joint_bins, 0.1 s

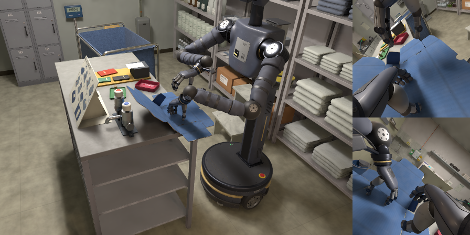R joints 51 27 -77 128 -3 -95 76, 484 -23 964, 42 5 -90, 90 7 43, 63, tips 15 8 124, 21 86 125, 4 86 125, -13 86 121, -28 88 109. L joints 44 26 -44 87 72 -76 -43, 542 77 867, 1 -1 -100, -17 99 -1, 63, tips 15 -8 124, 21 -86 126, 4 -86 125, -13 -86 122, -28 -88 109. Torso joints 707. Base. Camera 1154 1306 1748, -36 -75 -55, -91 42 2

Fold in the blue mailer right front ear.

123 131 113 132 104 135 136 167 128 128 128 128 128 128 128 128 128 128 128 128 128 128 128 128 128 128 128 128 128 128 129 128 128 128 128 128 128 128 128 128 128 128 128 128 128 128 128 128 128 128
